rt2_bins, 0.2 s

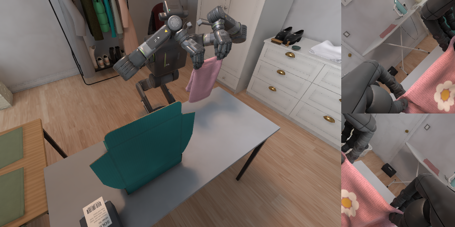R 459 -78 358, 19 10 -98, 93 30 21, 2, tips 15 32 124, 22 49 125, 2 49 127, -13 47 122, -28 49 109. L 459 68 359, 19 -10 -98, -93 29 -21, 2, tips 16 -31 124, 21 -48 125, 8 -49 126, -12 -47 121, -28 -49 109. Base. Camera 1021 -625 782, -59 39 -71, 56 83 -1

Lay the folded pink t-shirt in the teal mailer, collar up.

0 128 128 129 128 128 128 255 128 128 128 128 128 128 128 128 128 128 128 128 128 128 128 128 128 128 128 128 128 254 128 128 128 128 128 128 128 128 128 128 128 128 128 128 128 129 96 128
